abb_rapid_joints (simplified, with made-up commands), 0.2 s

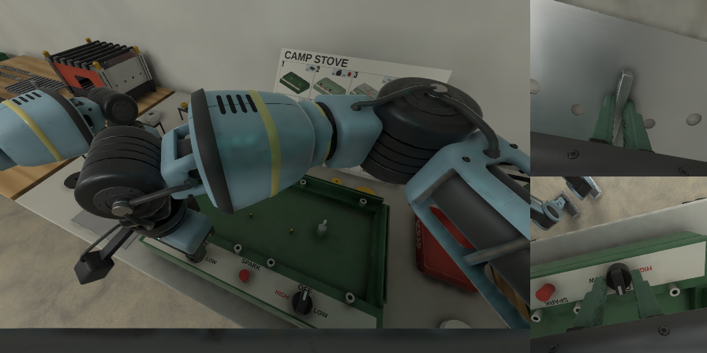R joints 120 -10 -90 97 -87 90 -50, 326 133 962, 2 -1 -100, 40 92 0, 32. L joints 110 45 -92 77 88 -83 -81, 590 326 880, 0 -1 -100, 92 -39 1, 12. Torso joints 417. Base. Head 0 49. Camera 186 0 1321, 65 0 -76, 0 -100 0
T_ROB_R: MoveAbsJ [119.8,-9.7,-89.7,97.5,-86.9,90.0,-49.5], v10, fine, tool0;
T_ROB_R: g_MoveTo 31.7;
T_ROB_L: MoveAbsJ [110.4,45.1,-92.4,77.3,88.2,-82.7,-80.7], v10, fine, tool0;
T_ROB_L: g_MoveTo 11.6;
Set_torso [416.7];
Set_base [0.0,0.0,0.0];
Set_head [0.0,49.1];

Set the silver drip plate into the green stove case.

T_ROB_R: MoveAbsJ [121.4,-9.3,-87.7,97.5,-85.1,91.5,-49.7], v100, fine, tool0;
T_ROB_L: MoveAbsJ [110.5,45.2,-92.4,77.5,88.2,-82.7,-80.5], v10, fine, tool0;
T_ROB_L: g_MoveTo 0.3;
Set_base [0.1,0.0,0.0];
Set_head [0.2,49.1];
